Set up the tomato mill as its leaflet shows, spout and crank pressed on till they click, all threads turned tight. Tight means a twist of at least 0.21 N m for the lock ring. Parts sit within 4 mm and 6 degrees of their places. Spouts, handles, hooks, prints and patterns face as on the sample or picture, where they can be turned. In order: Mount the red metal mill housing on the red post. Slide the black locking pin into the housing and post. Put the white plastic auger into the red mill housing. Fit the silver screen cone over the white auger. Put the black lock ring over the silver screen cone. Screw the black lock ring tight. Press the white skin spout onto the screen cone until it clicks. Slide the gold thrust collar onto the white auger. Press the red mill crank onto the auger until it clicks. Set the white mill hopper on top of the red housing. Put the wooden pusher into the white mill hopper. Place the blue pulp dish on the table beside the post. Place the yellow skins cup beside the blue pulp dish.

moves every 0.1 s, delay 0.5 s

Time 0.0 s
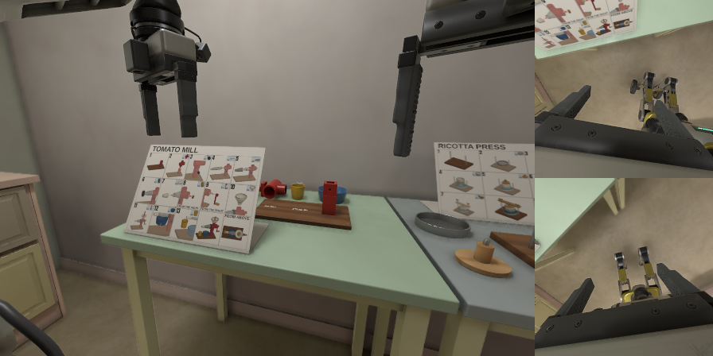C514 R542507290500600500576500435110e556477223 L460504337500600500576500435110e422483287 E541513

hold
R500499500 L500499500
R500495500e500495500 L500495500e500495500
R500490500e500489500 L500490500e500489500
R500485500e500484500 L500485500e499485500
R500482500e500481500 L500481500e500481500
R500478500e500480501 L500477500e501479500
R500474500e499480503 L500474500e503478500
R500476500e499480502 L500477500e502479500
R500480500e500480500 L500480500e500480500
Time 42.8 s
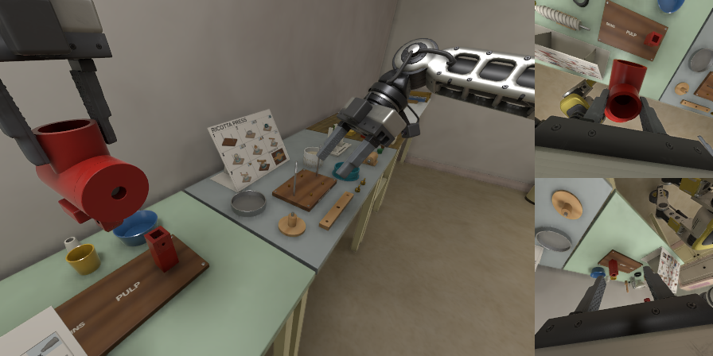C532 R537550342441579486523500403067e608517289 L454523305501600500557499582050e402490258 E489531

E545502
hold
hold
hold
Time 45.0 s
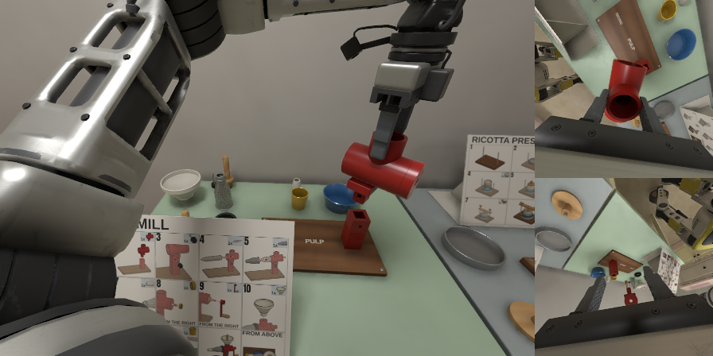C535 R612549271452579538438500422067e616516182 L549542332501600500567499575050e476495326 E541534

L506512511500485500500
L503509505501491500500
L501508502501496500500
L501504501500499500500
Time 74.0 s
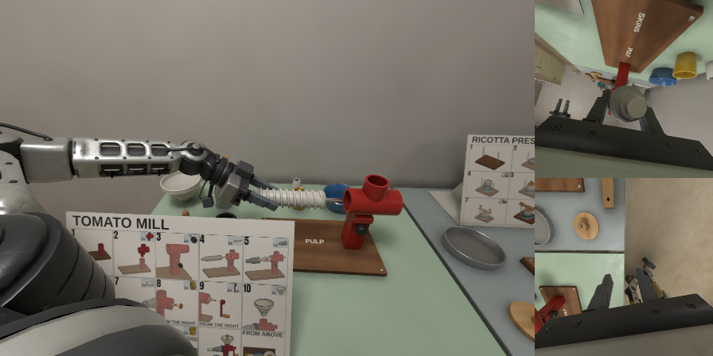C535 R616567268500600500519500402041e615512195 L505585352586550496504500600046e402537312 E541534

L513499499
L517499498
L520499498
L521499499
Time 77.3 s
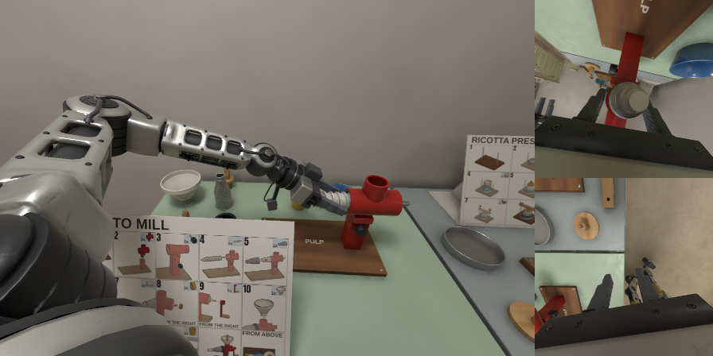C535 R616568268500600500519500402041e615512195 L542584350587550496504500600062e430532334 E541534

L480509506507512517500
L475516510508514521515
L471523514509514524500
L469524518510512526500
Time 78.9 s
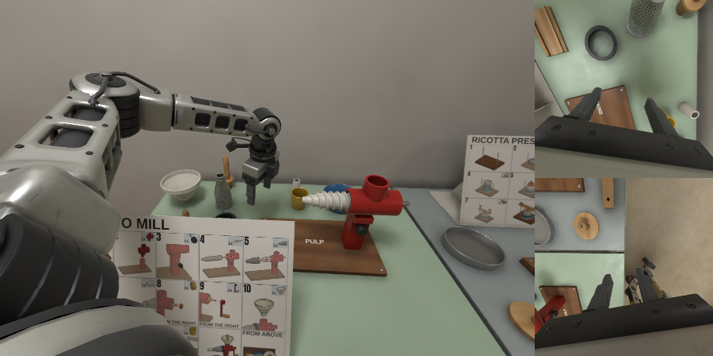C535 R616568268500600500519500402041e615512196 L490599375487599509550499587077e436524336 E541534

L484511509507498510500e508511502
L490509505504499505500e505506501
L495505503501500502500
L498502501500500501500
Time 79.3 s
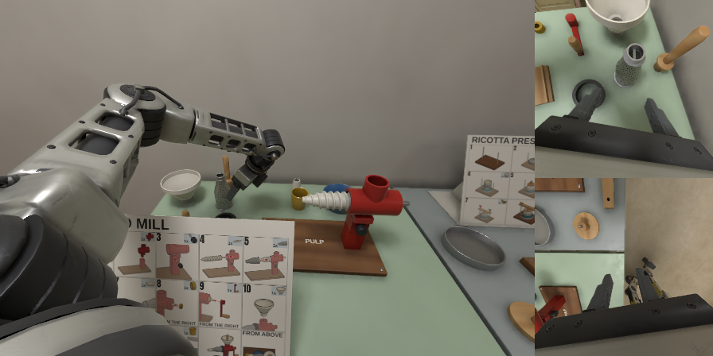C535 R616568268500600500519500402041e615512196 L473604387449582526547501588077e443529338 E541534

hold
hold
hold
L495506503
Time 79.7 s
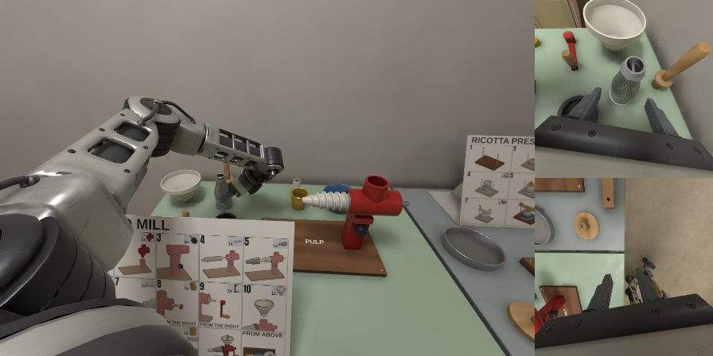C535 R616568268500600500519500402041e615512196 L466609390437571532545500589077e447534339 E541534

L490511505e496508499
Re500501500 L486515507e493513499
L486515508
L488513506
L491510505
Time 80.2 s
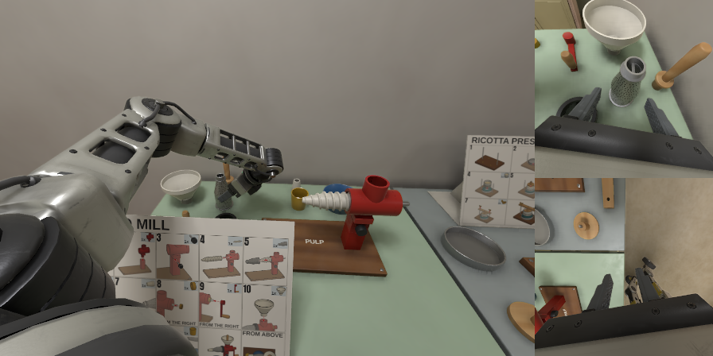C535 R616568268500600500519500402041e615512196 L466609390437571532545500589077e448534339 E541534

L494506503
hold
hold
L501500500500500500460
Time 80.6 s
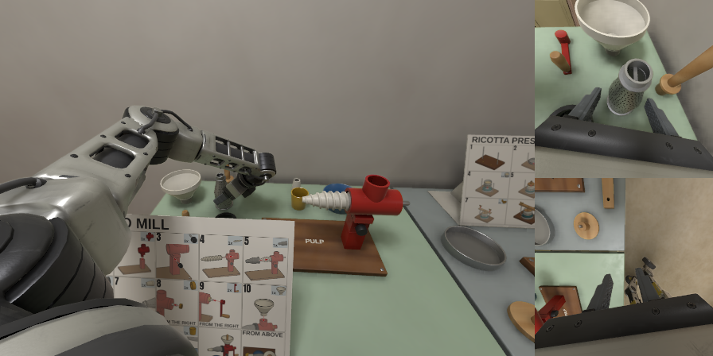C535 R616567268500600500519500402041e615512196 L461615393437571532545500589077e446539339 E541534

L501500500500499500460
L500500500500500500460
L500500500500500500460
L500500500500500500490
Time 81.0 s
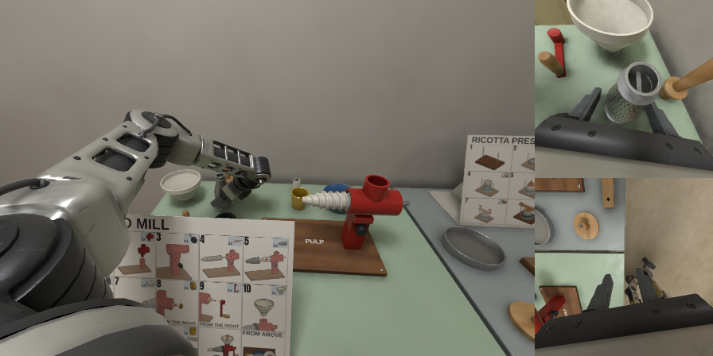C535 R616568268500600500519500402041e615512196 L458618395437571532545500589077e445540339 E541534

L500500500500500500490
L500500500500500500490
hold
hold
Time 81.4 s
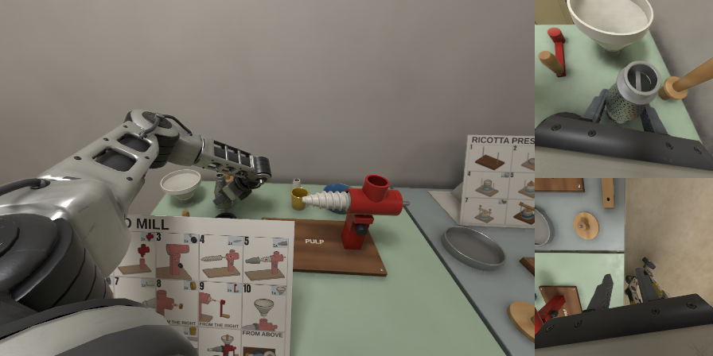C535 R616568268500600500519500402041e615512196 L458618395437571532545500589053e446540339 E541534

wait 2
L501492499500500498500
L503484497499499496500
L507482491496496490500
L514484484492494484500
L522485475490492479500
L529484468489490475500
L532484466489490474500
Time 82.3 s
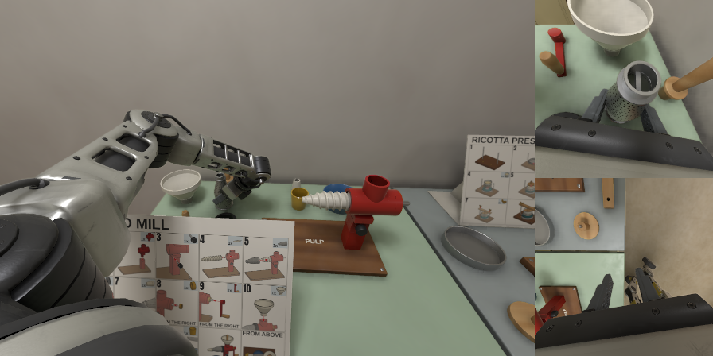C535 R616568268500600500519500402041e615512195 L458617394438572532545500589053e445539338 E541534

L533485467489490474500
L533486470488490474500
L533486473488490473500
L532486474489490473500
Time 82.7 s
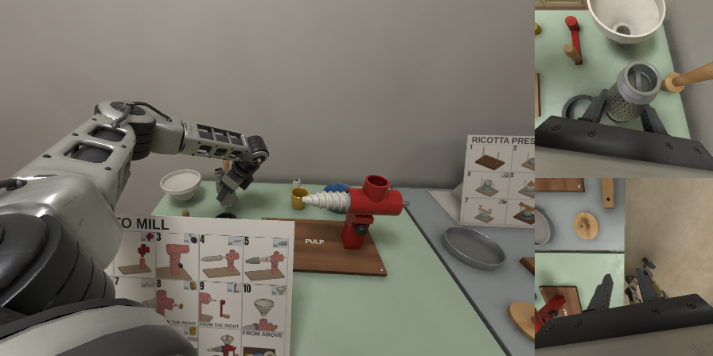C535 R616568268500600500519500402041e615512195 L465609387454587519537499593053e436535336 E541534

L532484475489490474500
L532482475488491474500
L531481474488491473500
L528481475489491475500
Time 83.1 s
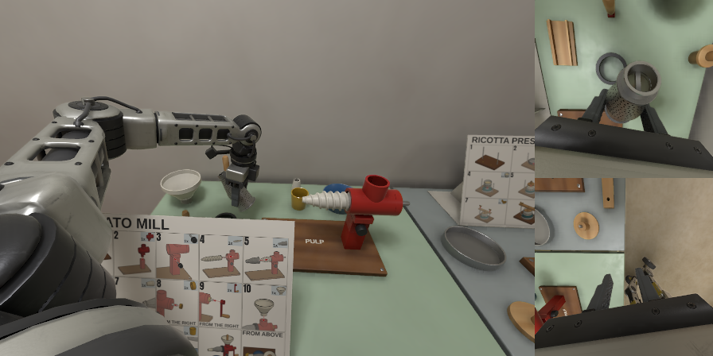C535 R616568268500600500519500402041e615512196 L479602374490600500523503597053e427534333 E541534

L525482477490491478500
L521486483492493481500
L516490489494495485500
L512494493496497491500
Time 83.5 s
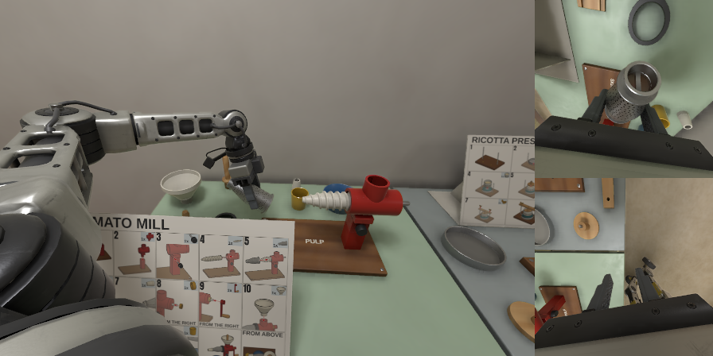C535 R616568268500600500519500402041e615512196 L493595362531594485512512599053e419535328 E541534

L510497496498498496500
L507499498
L504500499
hold
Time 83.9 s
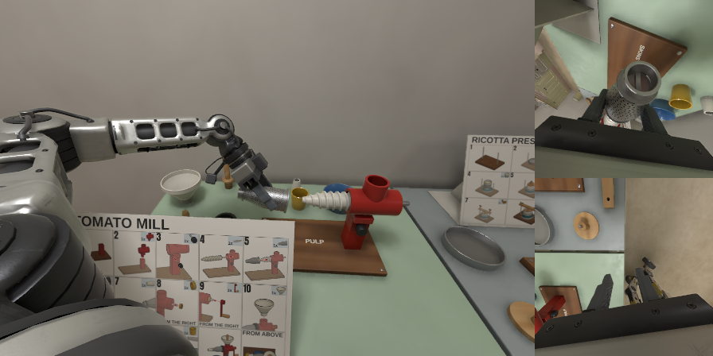C535 R616568268500600500519500402041e615512196 L504588353563575479505523597053e412536323 E541534

hold
hold
L504500500
L508499500
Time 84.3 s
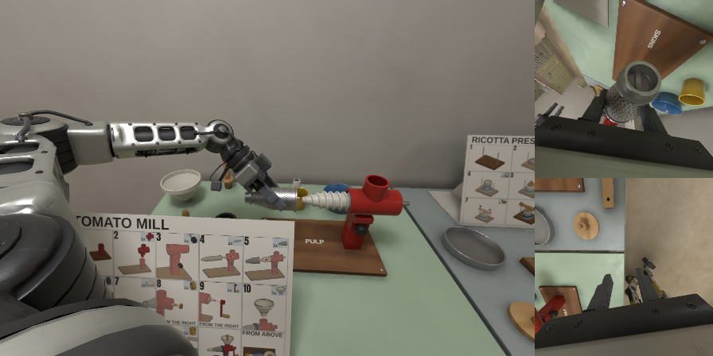C535 R616568268500600500519500402041e615512196 L509586351570568478504526596053e412537323 E541534

L510499500
L511499500
L514500499e509497508
L518500499e512496510
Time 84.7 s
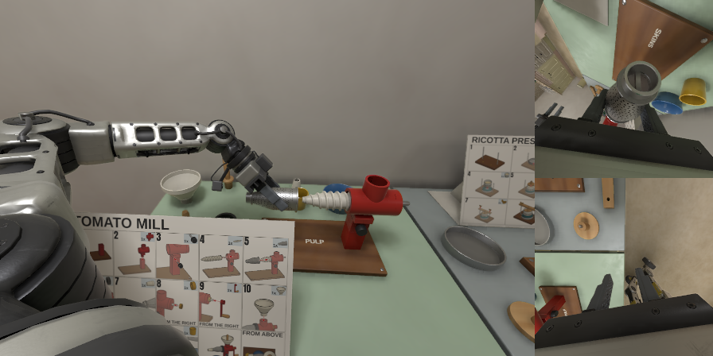C535 R616568268500600500519500402041e615512196 L510586351570568478504526596053e412537323 E541534

L520500499
L521500499
L522499499
L522499498
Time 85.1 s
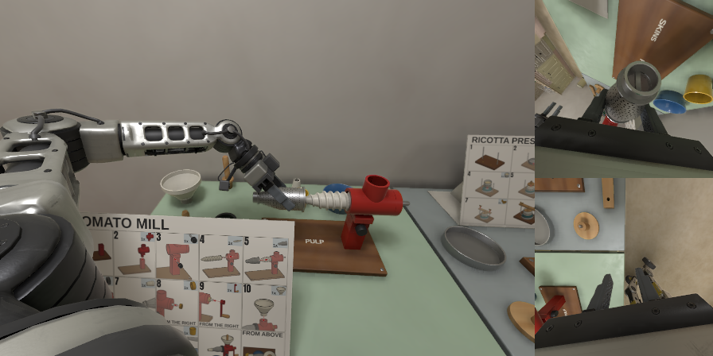C535 R616568268500600500519500402041e615512196 L514586351570568478504526596053e415537325 E541534

L521500498
L521500499
L521500499
L519500499
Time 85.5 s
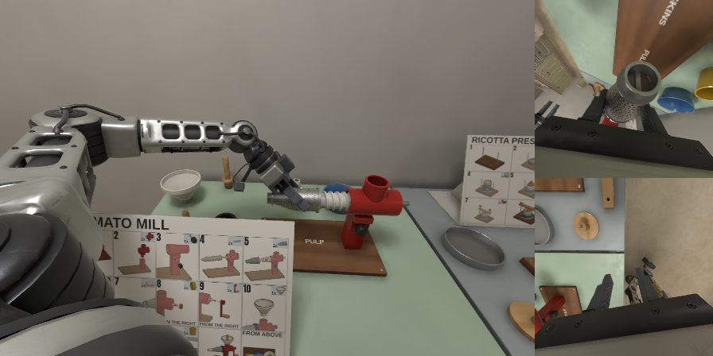C535 R616568268500600500519500402041e615512196 L523586350569569478504526596053e421536329 E541534

L515500499
L511499500
L507499500
L505500500
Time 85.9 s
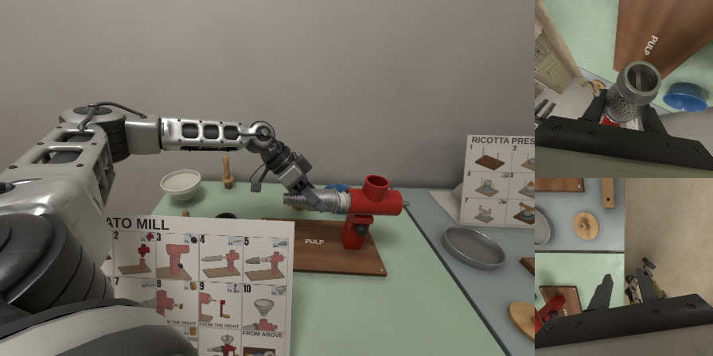C535 R616568268500600500519500402041e615512196 L533586350569569478504526596053e429536333 E541534

hold
hold
hold
L502500499501500500517
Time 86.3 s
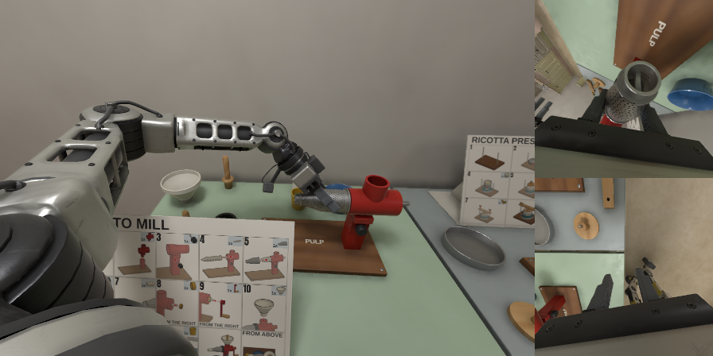C535 R616568268500600500519500402041e615512196 L539586350569569478504526596053e434536336 E541534

hold
hold
hold
L496496501
L489489504
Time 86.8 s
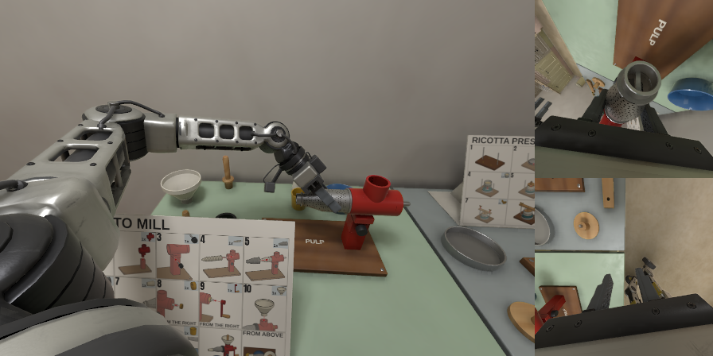C535 R616568268500600500519500402041e616512196 L540586350569569478504526596053e435536336 E541534

L483483505
L481481506
L480485506499500505500
L478491506500499513500
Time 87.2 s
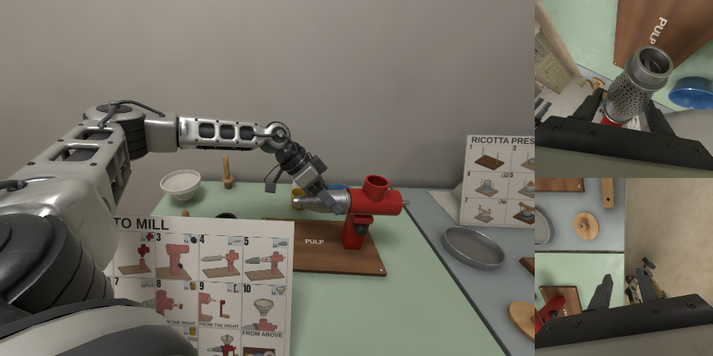C535 R616568268500600500519500402041e615512196 L540586350569569479504526597070e436536336 E541534

L471499508500499521521
L462507509500499527500e507486502
L455515511500499530500e508486502
L452522513500498531500
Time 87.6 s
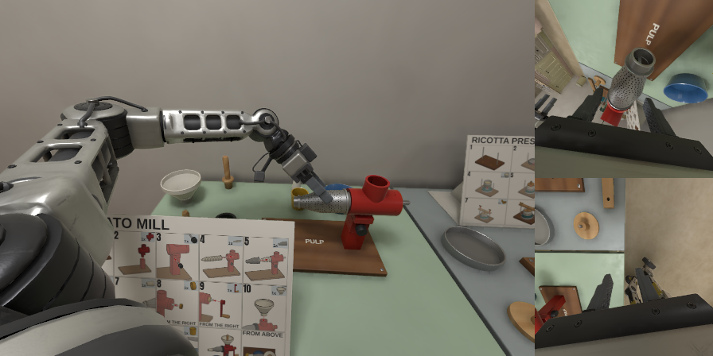C535 R616568268500600500519500402041e615512196 L533579352569569479504526597070e430534334 E541534

L453529514500498532500
L455536516501499532500
L458540517501499531500
L460540518500499531500
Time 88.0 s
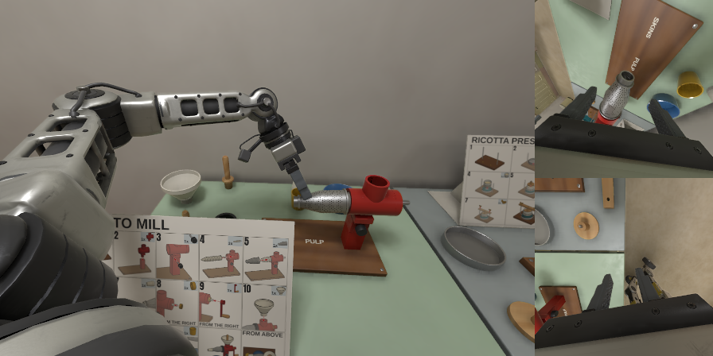C535 R616568268500600500519500402041e615512196 L518580355542588479493526596091e430530334 E541534

L463536518500499531500
L465531517501499531500
L468525514501499529500
L473519510500499526500
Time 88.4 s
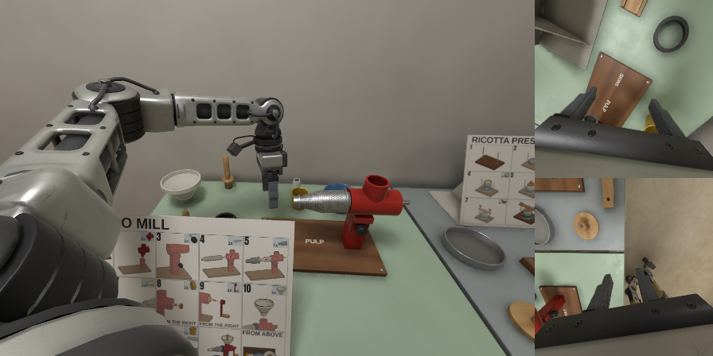C535 R616568268500600500519500402041e615512196 L495595363492598480478518596091e439528337 E541534

L479516505500499520500
L483514500501500512500
L488510498501500506500
L494505499500500502500
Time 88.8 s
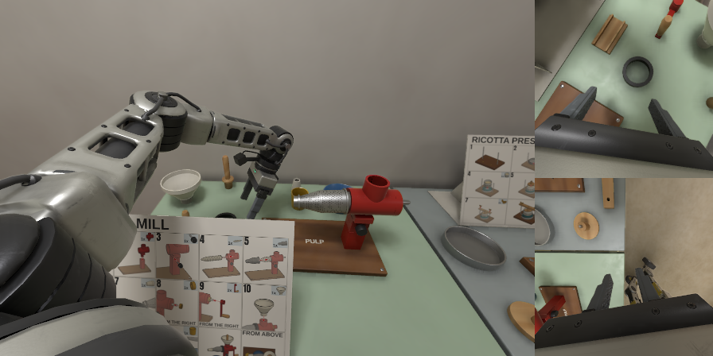C535 R616568268500600500519500402041e615512195 L481608369454586479471508595091e451532340 E541534

L498502499
L500501500
hold
hold
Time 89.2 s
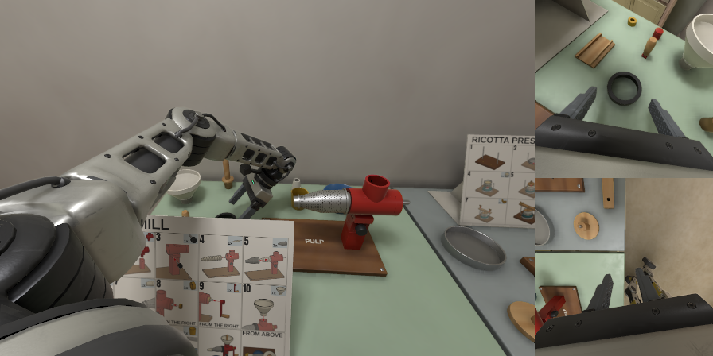C535 R616568268500600500519500402041e615512195 L472614370434572478469500595091e462539340 E541534

L496505498500500501500
L491509497
L487512496
L487513496e494500500
L489512497e494501499
